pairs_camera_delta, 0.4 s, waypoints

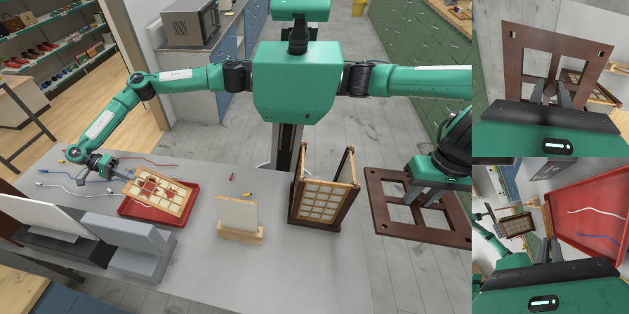R -412 84 880, 88 45 18, -42 53 74, 6. L 422 98 516, 7 68 73, -97 -11 20, 27. Base. Camera 819, -8 -68 -73

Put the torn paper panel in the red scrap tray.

R: position x=+4 y=+17 z=+17 rotation rx=+0.0 ry=-0.3 rz=-0.4 grip=+26 | L: position x=+0 y=+0 z=+0 rotation rx=-0.1 ry=+0.0 rz=+0.0 grip=-27 | base forward=+0 left=+0 turn_left=+0.0
